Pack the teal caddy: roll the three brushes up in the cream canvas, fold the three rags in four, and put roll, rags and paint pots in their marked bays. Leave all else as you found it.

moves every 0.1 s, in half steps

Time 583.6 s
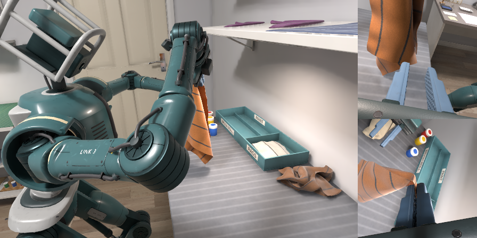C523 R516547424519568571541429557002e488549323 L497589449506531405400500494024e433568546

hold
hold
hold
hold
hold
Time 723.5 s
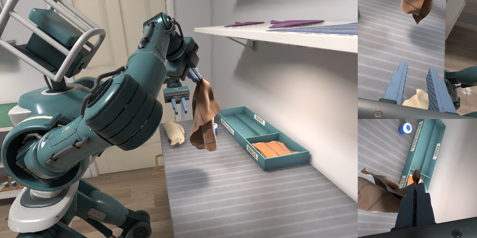C523 R513544424543571556543430556002e480529323 L498589471515550415402500482028e420568549

hold
hold
hold
hold
hold
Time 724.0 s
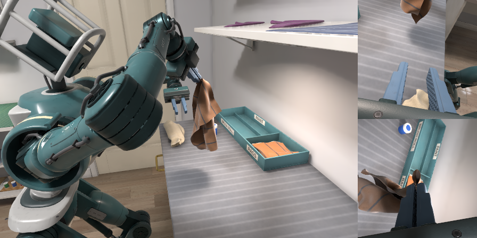C523 R513544424543571556543430556002e480529323 L498589471515550415402500482028e420568549

hold
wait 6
R502502501500512500500 L504502493499498502500
R504502501500524500500 L508502483495496504500
R502500501500528500500 L509502481493498506500
R504500501500528500500e491470517 L509502481493498506497
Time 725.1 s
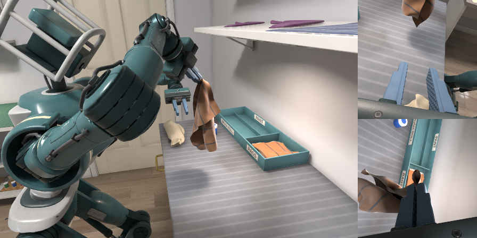C523 R514544424551571549551429549002e479526325 L499589468515547413402497481028e422568549

R504502501500528500500 L511502482493496506500
R502502499498528501500 L511502482493496506500
R502502499498528501500 L509504483495498506500
R504500499500528500500 L509504481495498504500
R502500499500528500500 L509502481493496504500
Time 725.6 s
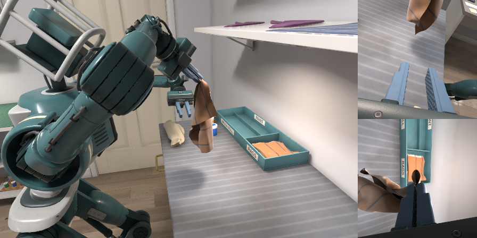C523 R515545424562571533562429534002e477519332 L502590463515544411403491479025e427570548

R502500501500528500500 L509502481493496506500
R502500501500528500500 L511502482493498506500
R504502499500528500500e489476533 L511502482493498506500
R501502498500528500500 L509502483495496506500e513498496
R499500498500528500500 L509502481495496506500
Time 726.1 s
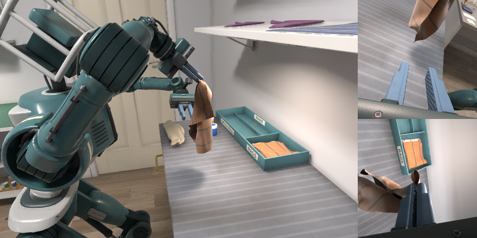C523 R516545424569571516569429516002e475513340 L505591458516539409404484476025e431571547

R502500499501528502500 L511500480493498504500
R502502499501528502500 L511502482493498506497
R500502500500528500500 L509502483493498506500
R499500498500528500500 L509502483493496506500
R500500500498528501500 L509502483495496504500
